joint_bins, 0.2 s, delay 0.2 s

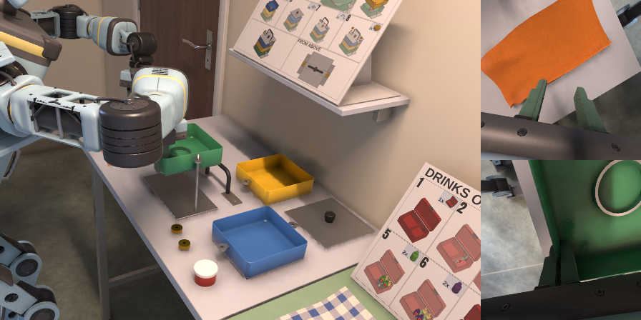R joints 136 69 -109 132 95 -84 -28, 374 -295 139, -1 2 -100, 100 -2 -1, 3. L joints 114 31 -90 99 -84 86 -69, 479 100 108, -12 -11 -99, -68 74 0, 40. Torso joints 405. Base. Camera -51 -1208 711, 52 71 -48, 83 -54 9

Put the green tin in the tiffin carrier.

127 128 128 128 127 129 128 0 128 128 128 128 128 128 128 94 128 128 128 128
